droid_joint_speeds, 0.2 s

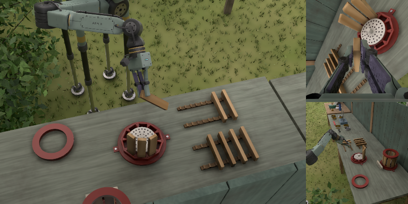R joints 87 108 -71 126 71 -72 -54, 734 -181 999, 71 -26 -65, -70 -32 -64, 13. Torso joints 576. Base. Camera 1361 -658 2058, -44 37 -82, 59 81 5

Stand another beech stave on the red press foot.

[0.23, -0.07, -0.06, -0.36, -0.07, 0.41, -2.08, 1.00, -0.001, 0.000, 0.000, 0.00]
